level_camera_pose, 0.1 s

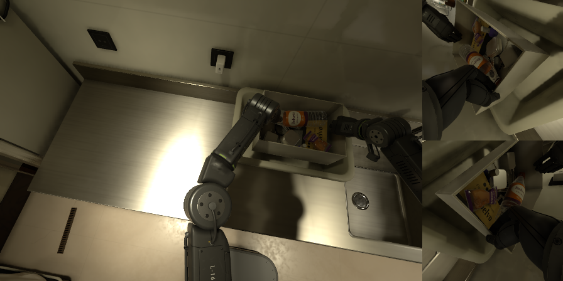R 503 647 314, 53 77 35, -83 40 39, 1, tips 11 32 103, 14 44 104, 3 46 104, -11 44 101, -23 43 92. L 215 646 367, -21 83 52, -96 -27 4, 0, tips 14 -34 104, 18 -45 106, 3 -45 104, -10 -44 102, -24 -42 92. Base. Camera 1666, 4 92 38, 100 -5 0
R626662328553577535417540539001t500500500i500500500m500500500r500500500l500500500 L554662342479583552404473504000t500500500i500500500m500500500r500500500l500500500 B500500500

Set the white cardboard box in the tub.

R626673328555576535418541540000t501522490i502487494m501492496r500498499 L554673342478582553404473503000t504474486i498518491m501505498r500503498
